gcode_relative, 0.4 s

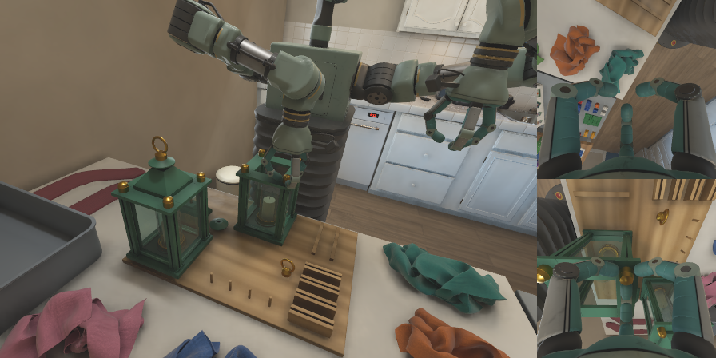R 422 57 209, 0 0 -100, 87 -49 0, 25, tips 0 -21 132, 18 10 133, -17 10 133. L 369 371 361, -1 0 -100, -56 -83 0, 29, tips 0 23 133, 19 -11 133, -20 -11 133. Base. Camera 963 186 530, -83 -27 -50, -36 93 9

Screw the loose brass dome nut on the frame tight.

T1 G91 G1 X-0.5 Y0.0 Z0.3 A-0.2 B0.3 C48.0 S16.7
T1 M100 (thumb) 0.0 4.2 0.0
T1 M100 (index) -3.7 -2.1 0.1
T1 M100 (middle) 4.7 -2.3 0.1
T2 G91 G1 X0.0 Y0.0 Z0.0 A0.0 B0.0 C0.0 S28.8
